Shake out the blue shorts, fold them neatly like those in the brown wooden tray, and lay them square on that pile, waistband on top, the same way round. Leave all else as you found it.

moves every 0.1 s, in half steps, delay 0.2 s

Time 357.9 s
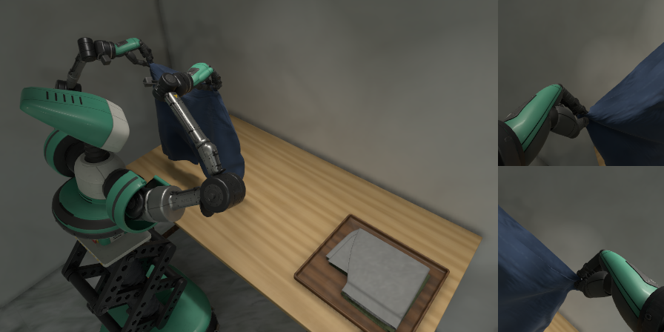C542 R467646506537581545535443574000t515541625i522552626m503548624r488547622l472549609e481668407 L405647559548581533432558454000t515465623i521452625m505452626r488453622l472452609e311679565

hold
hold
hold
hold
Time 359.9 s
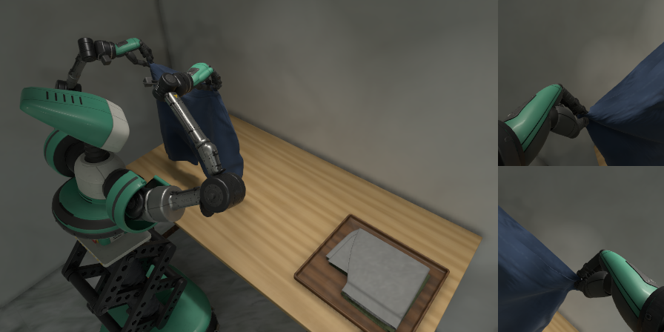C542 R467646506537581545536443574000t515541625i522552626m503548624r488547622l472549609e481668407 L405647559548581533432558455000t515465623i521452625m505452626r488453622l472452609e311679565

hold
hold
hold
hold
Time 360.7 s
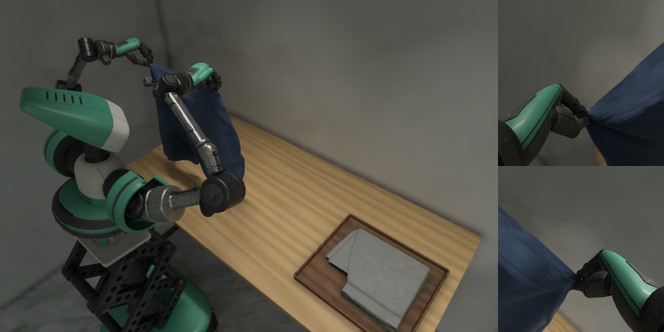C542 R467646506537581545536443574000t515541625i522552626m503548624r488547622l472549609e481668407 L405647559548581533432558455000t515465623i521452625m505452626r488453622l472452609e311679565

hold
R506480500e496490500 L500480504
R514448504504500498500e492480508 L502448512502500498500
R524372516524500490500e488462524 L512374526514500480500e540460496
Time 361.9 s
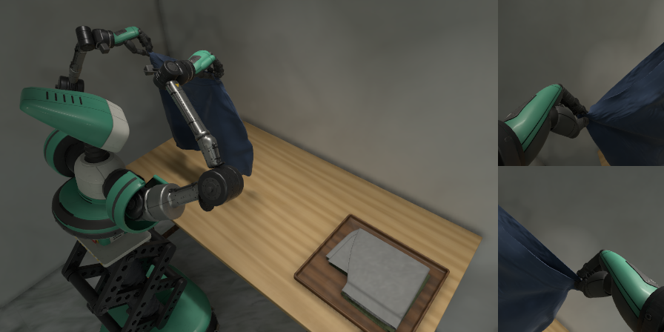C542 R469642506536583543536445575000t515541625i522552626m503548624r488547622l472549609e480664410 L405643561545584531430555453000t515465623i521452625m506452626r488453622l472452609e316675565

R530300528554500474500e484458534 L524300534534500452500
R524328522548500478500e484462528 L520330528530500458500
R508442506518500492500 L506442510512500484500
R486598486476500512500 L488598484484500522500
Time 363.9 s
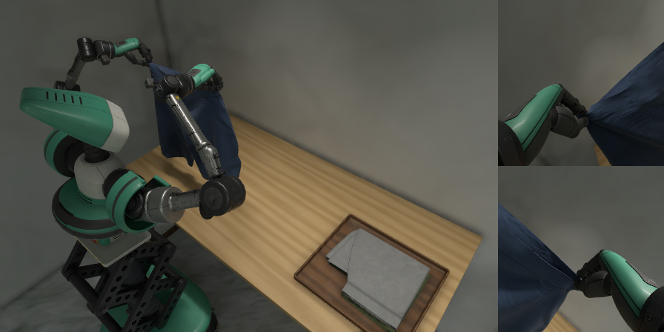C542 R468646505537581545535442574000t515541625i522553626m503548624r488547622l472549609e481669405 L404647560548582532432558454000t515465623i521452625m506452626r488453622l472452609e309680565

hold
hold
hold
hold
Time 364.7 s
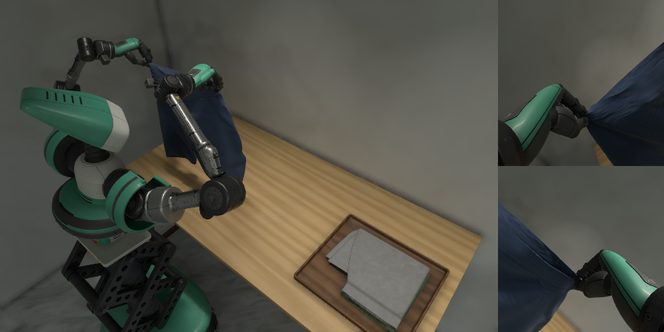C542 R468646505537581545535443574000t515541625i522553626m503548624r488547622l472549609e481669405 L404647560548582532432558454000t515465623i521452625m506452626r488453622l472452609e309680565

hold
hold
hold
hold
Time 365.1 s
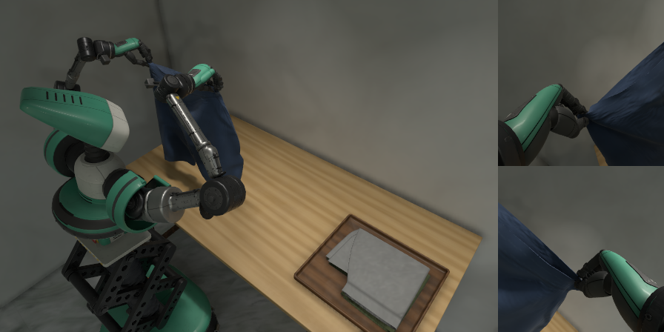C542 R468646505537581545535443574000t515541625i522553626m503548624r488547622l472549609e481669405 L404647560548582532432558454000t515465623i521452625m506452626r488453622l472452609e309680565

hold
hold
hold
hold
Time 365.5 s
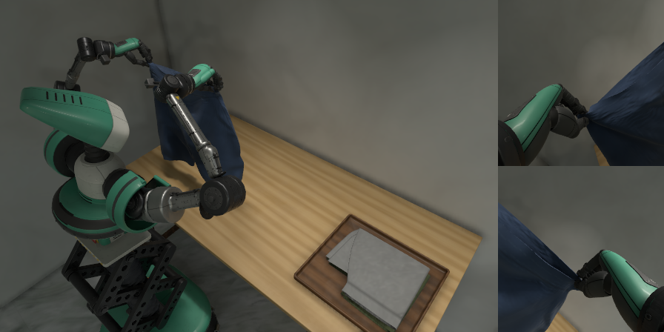C542 R468646505537581545535443574000t515541625i522553626m503548624r488547622l472549609e481669405 L404647560548582532432558454000t515465623i521452625m506452626r488453622l472452609e309680565

hold
hold
hold
hold
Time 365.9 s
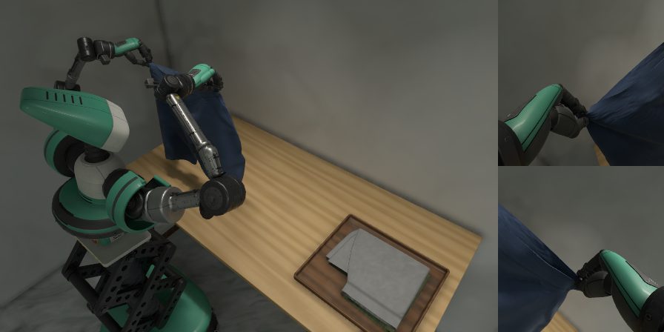C542 R468646505537581545535443574000t515541625i522553626m503548624r488547622l472549609e481669405 L404647560548582532432558454000t515465623i521452625m506452626r488453622l472452609e309680565

hold
hold
hold
hold
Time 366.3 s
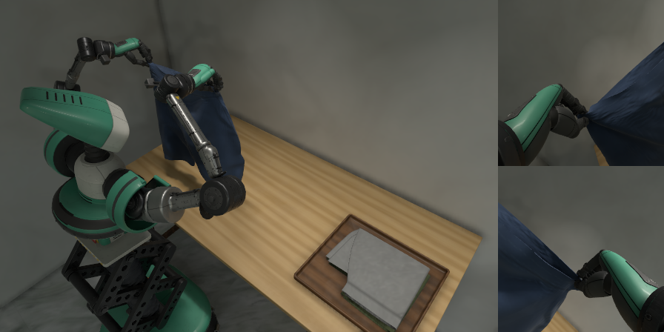C542 R468646505537581545535443574000t515541625i522553626m503548624r488547622l472549609e481669405 L404647560548582532432558454000t515465623i521452625m506452626r488453622l472452609e309680565

hold
hold
hold
hold
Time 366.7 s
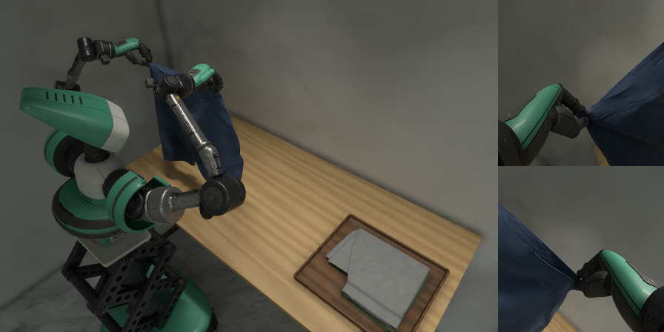C542 R468646505537581545535443574000t515541625i522553626m503548624r488547622l472549609e481669405 L404647560548582532432558454000t515465623i521452625m506452626r488453622l472452609e309680565

hold
hold
hold
hold
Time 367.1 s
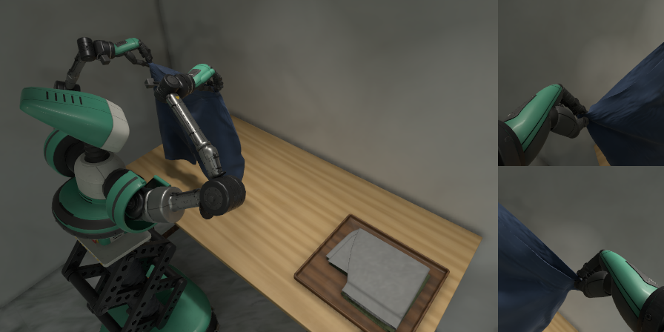C542 R468646505537581545535443574000t515541625i522553626m503548624r488547622l472549609e481669405 L404647560548582532432558454000t515465623i521452625m506452626r488453622l472452609e309680565

B495499500
B485497500
B472495500
R494490486 B461494500
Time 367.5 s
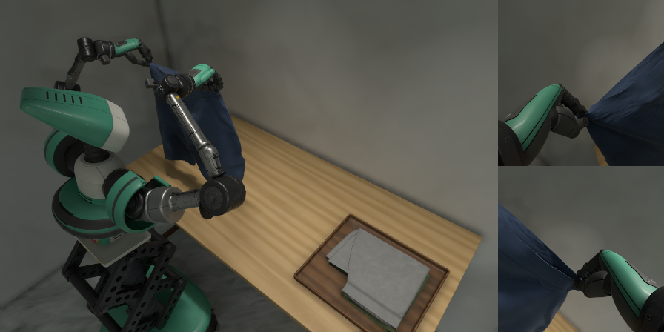C542 R468647505537581545535443574000t515541625i522553626m503548624r488547622l472549609e481669405 L404647560548582532432558454000t515465623i521452625m506452626r488453622l472452609e309679564

B450492500
B442491501
B436490501
B432489501
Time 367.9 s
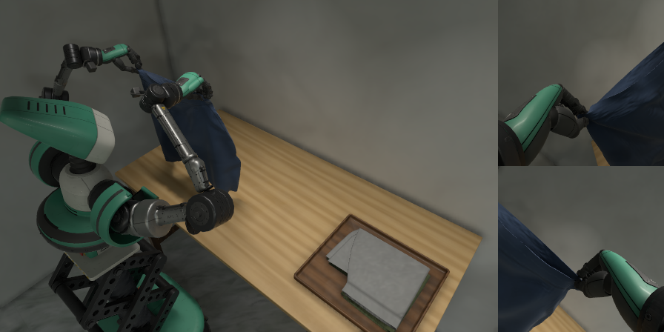C542 R459646490537581545535443574000t515541625i522553626m503548624r488547622l472549609e473669393 L395647545548582532432558454000t515465623i521452625m506452626r488453622l472452609e302679552

B430488500
B430488500
B433489500
B438490501
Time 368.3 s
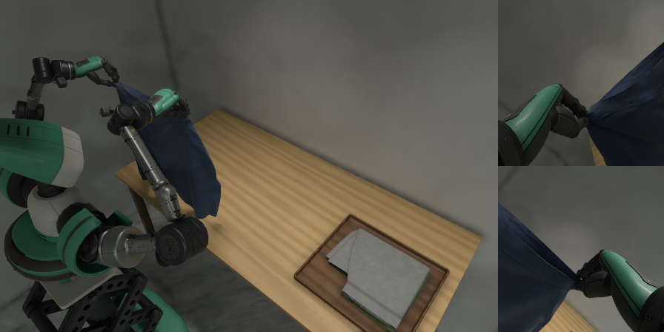C542 R444646466537581545535443574000t515541625i522553626m503548624r488547622l472549609e459669370 L380647521548582532432558454000t515465623i521452625m506452626r488453622l472452609e287680529

B445491501
B454493500
B465494500
B476496500
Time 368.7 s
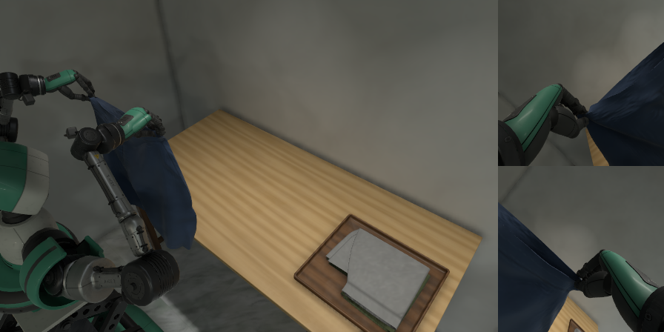C542 R431646444537581546535442574000t515541625i522553626m503548624r488547622l472549609e446669348 L367647499548581533433558454000t515465623i521452625m506452626r488453622l472452609e274679507

B488498500
hold
hold
hold
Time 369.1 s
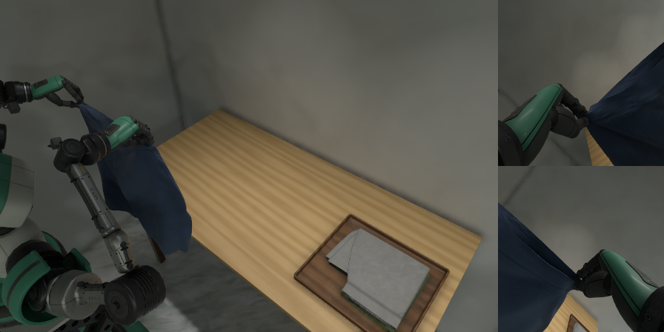C542 R426646437537581546535442574000t515541625i522553626m503548624r488547622l472549609e440669338 L362647492548581533433558454000t515465623i521452625m506452626r488453622l472452609e268680497

hold
hold
hold
hold
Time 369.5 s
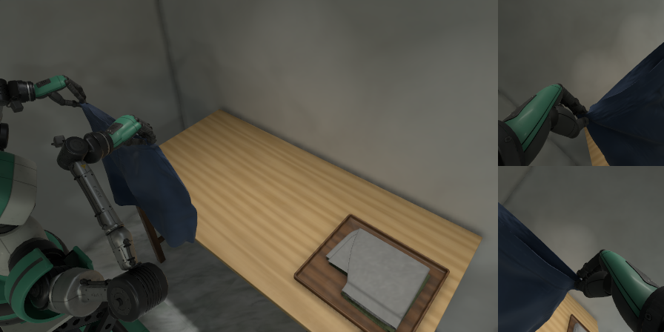C542 R427646438537581545535443574000t515541625i522553626m503548624r488547622l472549609e440669338 L363647493548582532432558454000t515465623i521452625m506452626r488453622l472452609e268680497

hold
hold
hold
R498506498500500500500 L498504498500500502500
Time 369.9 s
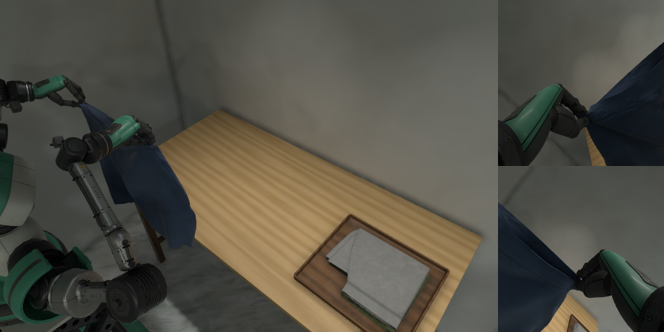C542 R427646438537581545535443574000t515541625i522553626m503548624r488547622l472549609e440669338 L363647493548582532432558454000t515465623i521452625m506452626r488453622l472452609e268680497

R500516500498500500500 L500514498
R502530502496500502500 L500530502498500504500
R504540502494502504500 L502542504496498506500
R502556502492502504500 L502558502494498508500
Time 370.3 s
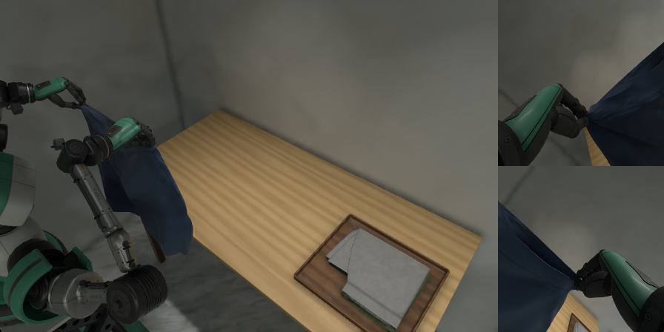C542 R427649438537582544535443575000t515541625i522553626m503548624r488547622l472549609e440670338 L363649493547582532432557454000t515465623i521452625m506452626r488453622l472452609e268680497

R502568504492502504500 L502568502494498508500
R504580504490502506500 L502580502492498510500
R504586504488502506500 L504586504492498510500
R504592506486502506500e502518488 L504594504492498512500
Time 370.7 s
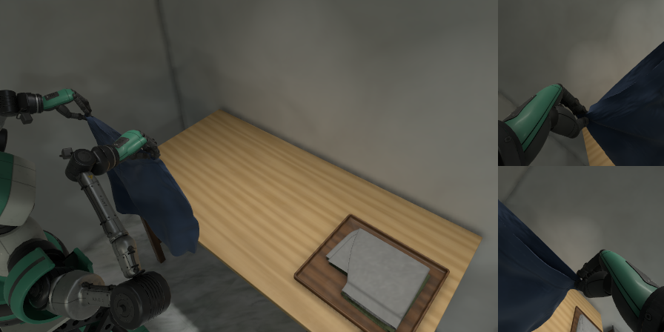C542 R427664439535585539538449578000t515541625i522553626m503548624r488547622l472549609e442675336 L363664493541586529429551451000t515465623i521452625m506452626r488453622l472452609e264685497

R502596506486502506500 L504596504492498512500
R502596506488504508500 L504598504490498512500
R502598504488504508500 L504598502490498512500
R504596506488502506500 L504596504490498512500
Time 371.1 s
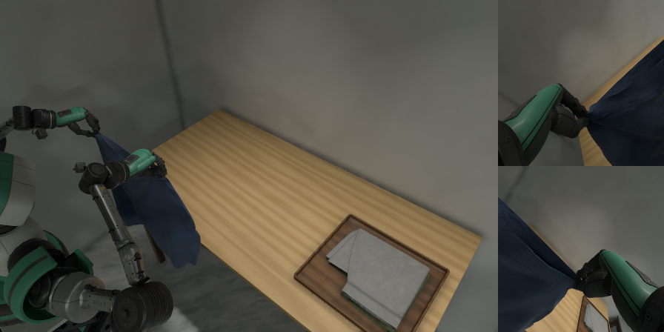C542 R428683439531590530541459581000t515541625i522553626m503548624r488547622l472549609e443679334 L364683494534591524426542447000t515465623i521452625m506452626r488453622l472452609e259691495

R504592506488502506500 L504592502492498512500e486514494
R502586504488502506500 L502584502492498512500
R502578502488502506500 L502576502494498510500
R502564502492502504500 L502564502494498508500
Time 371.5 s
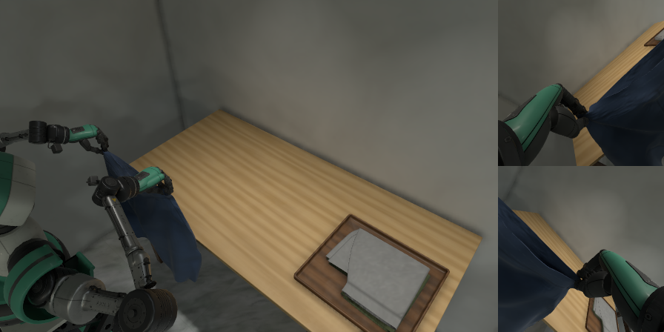C542 R428700440528593523544466583000t515541624i522553626m503548624r488547622l472549609e444683334 L365701494527594520424533444000t515465623i521452625m506452626r488453622l472452609e257694495

R502552502494502504500 L502554502496498506500
R500538502494500502500e502502502 L502536502496498504500
R500524502496500502500 L500524500498500504500
R500510500 L500510500
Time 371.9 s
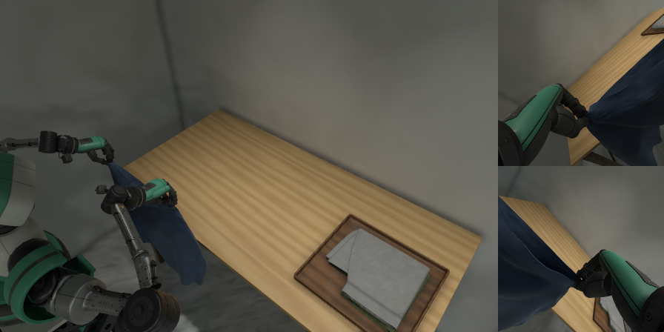C542 R428713440525595517546473584000t515541624i522553626m503548624r488547622l472549609e445686336 L365713494522596517423527442000t515465623i521452625m506452626r488453622l472452609e256696494

hold
hold
hold
R508510510 L506510510
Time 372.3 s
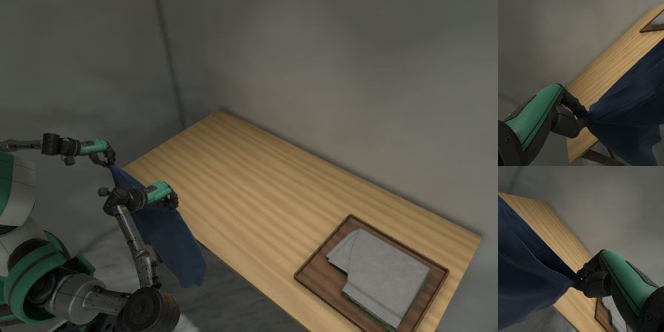C542 R428716440525596516546474585000t515541624i522553626m503548624r488547622l472549609e445686336 L365716495520597516423526442000t515465623i521452625m505452626r488453622l472452609e256697494

R514522522 L514524520
R520532530 L520534530
R522534532 L520536532
R524536532 L522536532
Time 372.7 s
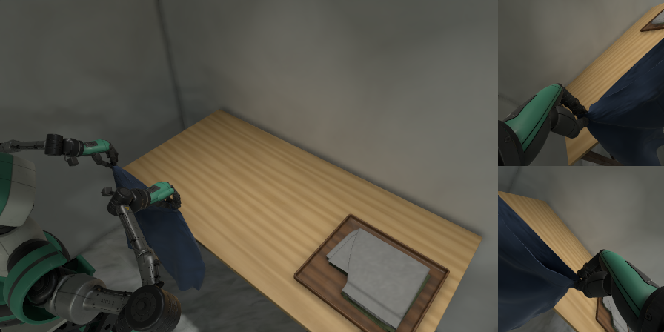C542 R430719443524596516546474585000t515541624i522553626m503548624r488547622l472549609e445687337 L367719497520597516423526442000t515465623i521452625m505452626r488453622l472452609e257698495

R524536532 L522536534
R526538534 L524538536
R526538538 L526538538
R528538540e506502530 L526540540
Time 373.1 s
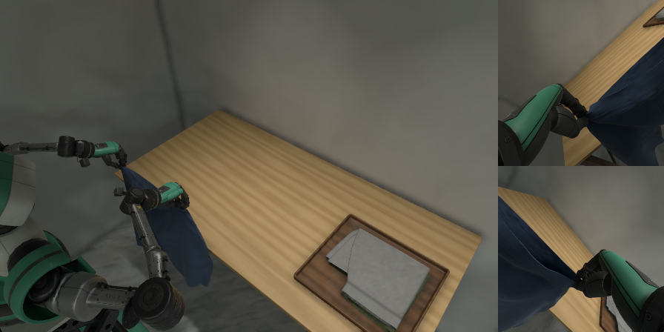C542 R436727451524596516546474585000t515541624i522553626m503548624r488547622l472549609e447689343 L372727505520597516423526442000t515465623i521452625m505452626r488453622l472452609e260702496

R528538542 L528540542
R528538542 L528540542e522510508
R528540542 L528540542
R530538542 L528536544
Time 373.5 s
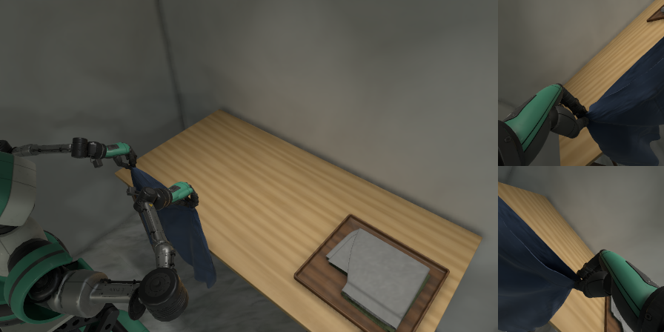C542 R441735458524596516547474585000t515541624i522553626m503548624r488547622l472549609e448690348 L378735512520597516423525442000t515465623i521452625m505452626r488453622l472452609e263704498

R530538544 L528538544
R530536546 L528538544
R530536544 L528536544
R530532544 L528534544
